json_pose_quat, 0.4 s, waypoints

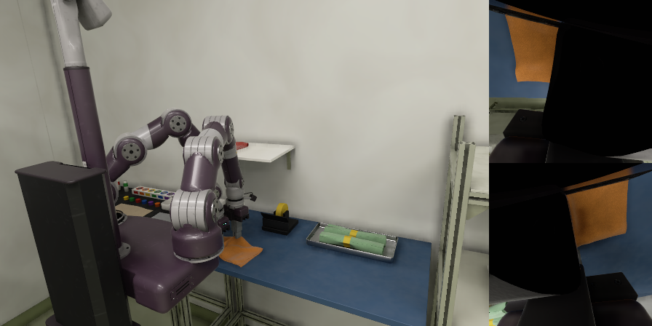R 453 -44 863, -2 1 -100, 18 98 1, 2. L 348 -28 861, 3 0 -100, -16 -99 0, 5. Base. Camera -502 -695 1480, 82 51 -27, 51 -86 -6
{"right": {"position": [0.453, -0.044, 0.863], "rotation": [0.012, -0.090, -0.996, -0.004], "gripper": 0.002}, "left": {"position": [0.348, -0.028, 0.861], "rotation": [0.000, 0.997, -0.081, 0.015], "gripper": 0.005}, "base": [0.000, 0.000, 0.000]}

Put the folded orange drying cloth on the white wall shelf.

{"right": {"position": [0.453, -0.044, 0.869], "rotation": [0.013, -0.086, -0.996, -0.003], "gripper": 0.000}, "left": {"position": [0.348, -0.028, 0.867], "rotation": [0.000, 0.997, -0.081, 0.013], "gripper": 0.007}}
